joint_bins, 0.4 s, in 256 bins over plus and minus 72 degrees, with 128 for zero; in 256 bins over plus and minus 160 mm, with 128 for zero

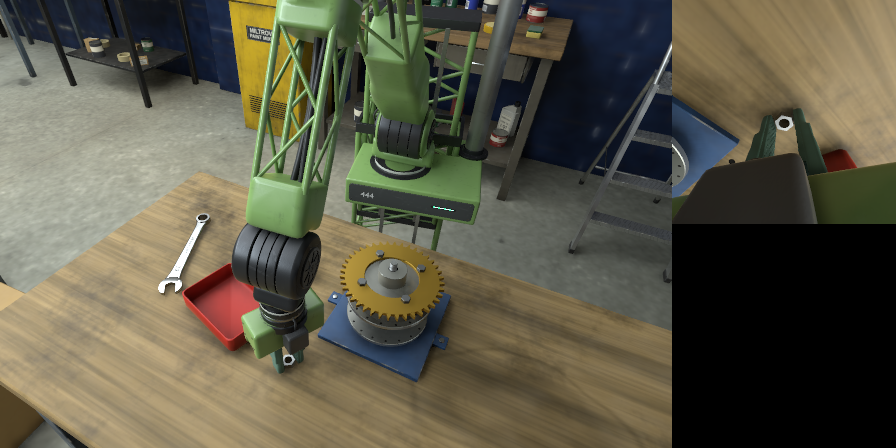R joints 6 35 116 0 28 -55, 755 -71 -1, 0 0 -100, 76 -65 0, 24. Torso joints 547. Camera 1101 100 617, -74 -20 -64, -28 96 1

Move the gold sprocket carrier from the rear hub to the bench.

128 127 128 128 129 128 81 128
